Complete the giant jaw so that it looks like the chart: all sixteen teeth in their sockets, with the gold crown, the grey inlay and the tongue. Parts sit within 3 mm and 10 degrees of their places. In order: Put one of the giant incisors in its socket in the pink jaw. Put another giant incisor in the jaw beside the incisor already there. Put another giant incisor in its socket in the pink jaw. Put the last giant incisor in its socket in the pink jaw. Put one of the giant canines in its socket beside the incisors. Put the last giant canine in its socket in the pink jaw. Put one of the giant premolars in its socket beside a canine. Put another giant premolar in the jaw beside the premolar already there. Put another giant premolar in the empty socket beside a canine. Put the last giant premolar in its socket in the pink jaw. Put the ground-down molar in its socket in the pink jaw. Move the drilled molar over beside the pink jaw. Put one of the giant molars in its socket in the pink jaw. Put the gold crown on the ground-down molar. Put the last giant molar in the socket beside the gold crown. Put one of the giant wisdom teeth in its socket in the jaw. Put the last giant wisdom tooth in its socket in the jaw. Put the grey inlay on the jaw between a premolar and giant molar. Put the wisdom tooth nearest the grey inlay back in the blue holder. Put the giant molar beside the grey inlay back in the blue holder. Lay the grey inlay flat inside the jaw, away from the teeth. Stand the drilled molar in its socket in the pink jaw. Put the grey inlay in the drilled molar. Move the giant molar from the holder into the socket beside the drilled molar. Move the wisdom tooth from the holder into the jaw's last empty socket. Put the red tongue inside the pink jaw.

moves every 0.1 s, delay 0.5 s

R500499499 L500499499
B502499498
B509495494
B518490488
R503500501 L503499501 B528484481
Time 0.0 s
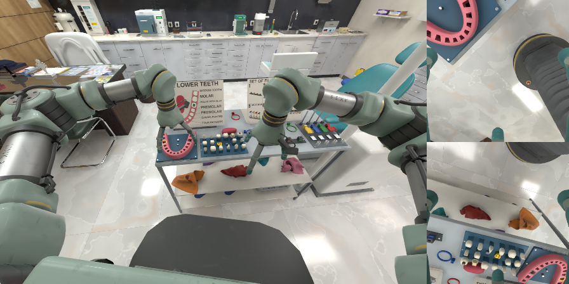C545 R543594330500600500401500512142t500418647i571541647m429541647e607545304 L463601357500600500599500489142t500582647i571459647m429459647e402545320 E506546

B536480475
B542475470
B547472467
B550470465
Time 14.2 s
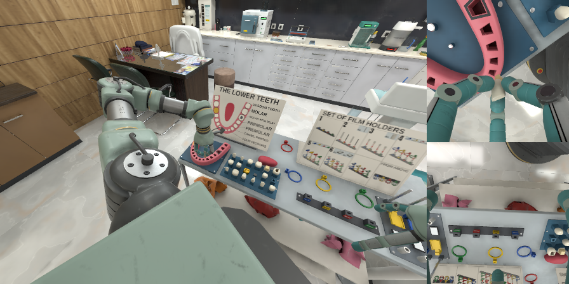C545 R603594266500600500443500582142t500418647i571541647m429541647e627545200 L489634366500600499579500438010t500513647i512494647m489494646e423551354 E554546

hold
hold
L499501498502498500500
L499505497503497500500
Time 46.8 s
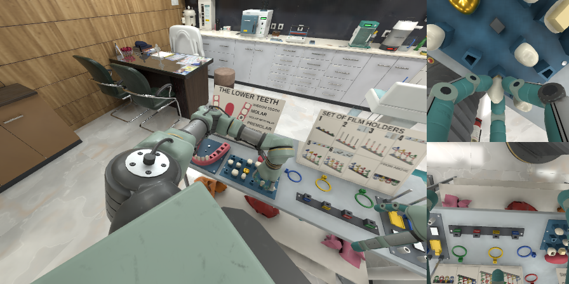C545 R602594265500600500443500582142t500418647i571541647m429541647e626545200 L558645330500600500574500567013t500514646i514493646m488493646e495579361 E554546

L422498541500522500500
L423499540500522501500
L423498540500522501500
L423498540500523501500
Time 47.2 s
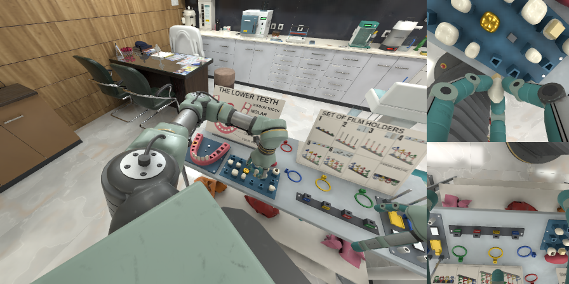C545 R602594266500600500443500582142t500418647i571541647m429541647e626545200 L547631337500600500582500558013t500514646i514493646m488493646e482568366 E554546

L423498540500523501500
L423499541500523500500
L424499540500522500500
L426500539501521500500
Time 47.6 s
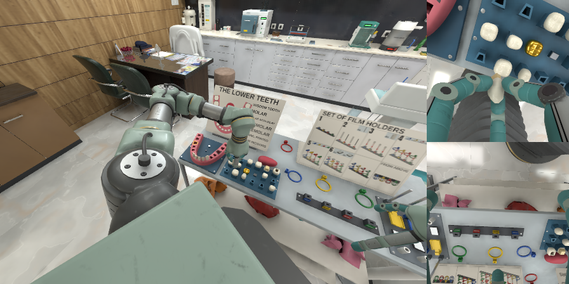C545 R603594266500600500443500582142t500418647i571541647m429541647e626545200 L523631350501600500593499537013t500514646i514493646m488493646e455561366 E554546

L434507534501519500500
L445514528501516500500
L462522519500511500500
L478525511
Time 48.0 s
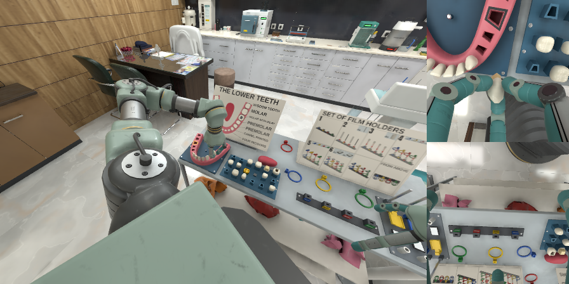C545 R603594266500600500443500582142t500418647i571541647m429541647e627545200 L500631363500600500599500514013t500514646i514493646m488493646e432554359 E554546

L490520504501503501500
hold
Li487506493
hold
